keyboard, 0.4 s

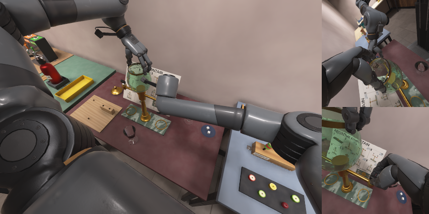R 1 477 458, -28 95 14, 45 1 89, 6, tips 17 33 124, 24 56 124, 6 57 125, -14 43 56. L -106 351 520, 0 100 1, -86 0 51, 85, tips 16 7 124, 28 -95 125, 6 -94 124, -13 -42 57. Camera 782, 0 78 63, 100 0 0

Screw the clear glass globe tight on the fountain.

R> x6 thumb 1 0 -1 L> d1 r1 s3 e46 x15
